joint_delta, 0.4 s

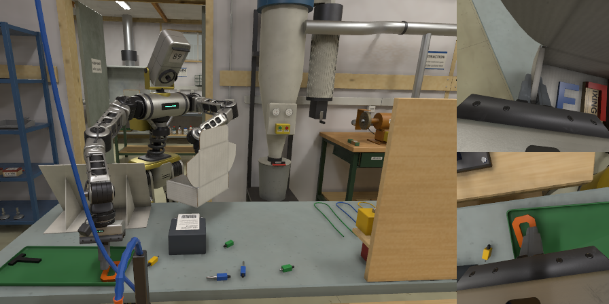R joints 61 55 -76 30 87 -61 20, 473 -623 36, 12 -12 -98, -72 -70 0, 0. L joints 88 -4 -108 88 53 -79 105, 472 -84 144, 57 4 -82, 5 -100 -1, 9. Torso joints 489. Base. Camera 1138 -992 550, -54 80 -25, 83 56 2

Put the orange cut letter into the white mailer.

R488475509453507513473500 L500501501501499502501491 B500500500
